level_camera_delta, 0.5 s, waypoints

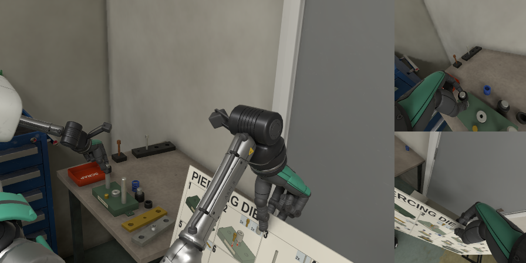R 143 504 726, -14 98 -12, 79 18 59, 0, tips 15 39 124, 24 49 125, 6 52 124, -10 43 56, -22 42 51. L -271 801 1445, 37 93 7, 10 3 -99, 12, tips 15 -29 124, 16 -66 125, 7 -45 63, -10 -43 56, -22 -42 51. Base. Camera 907, 2 42 91, 100 -4 0

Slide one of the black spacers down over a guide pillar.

R500498500t509535481i492477487m498486492r500499500l501499501 L500553503500500500488t501493499i501507498m500500500r500500500l500500500 B500500500
